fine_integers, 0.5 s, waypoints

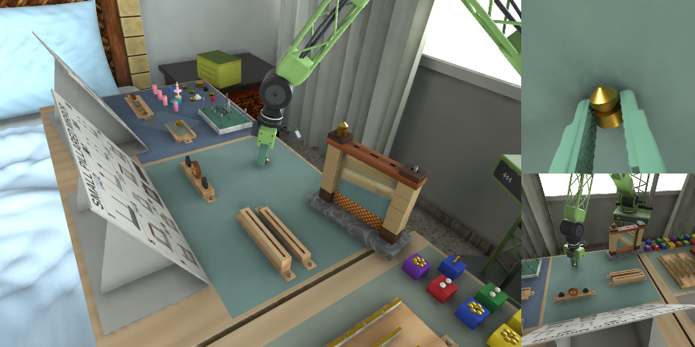R 892 -165 2, 14 -2 -99, 18 98 1, 23. Base. Camera 957 686 585, -6 -80 -59, -100 4 4
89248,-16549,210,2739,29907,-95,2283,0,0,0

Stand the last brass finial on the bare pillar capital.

87821,-15042,7040,3619,30567,-42,9,-2,5,-1
